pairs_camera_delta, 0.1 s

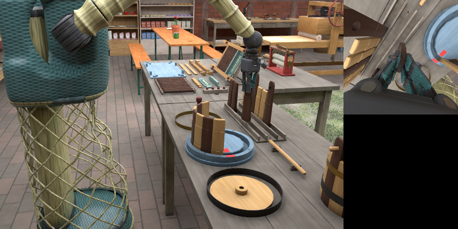R 372 -126 1584, -1 93 36, -86 18 -49, 13. Base. Camera 666, 1 -93 -36

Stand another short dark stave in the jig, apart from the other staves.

position x=-12 y=+13 z=-44 rotation rx=+0.1 ry=-16.2 rz=-6.3 grip=-13
